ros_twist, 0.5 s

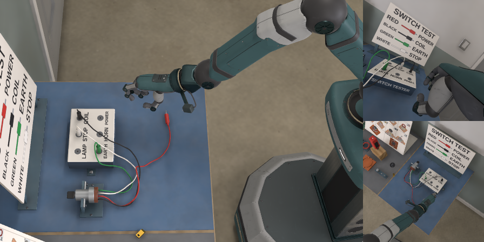R 673 -142 958, 41 6 -91, 83 -45 34, 15, tips 17 25 106, 17 68 107, 6 44 74. Camera 773 669 2285, -14 -48 -87, -98 17 6

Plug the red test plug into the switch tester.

twist: {linear: {x: -0.148, y: 0.025, z: -0.098}, angular: {x: -0.69, y: 0.69, z: 0.78}}
gripper: {position: 0.015}
thumb: {thumb_x: 0.000, thumb_y: 0.000, thumb_z: 0.000}
index: {index_x: 0.000, index_y: 0.000, index_z: 0.000}
middle: {middle_x: 0.000, middle_y: 0.000, middle_z: 0.000}
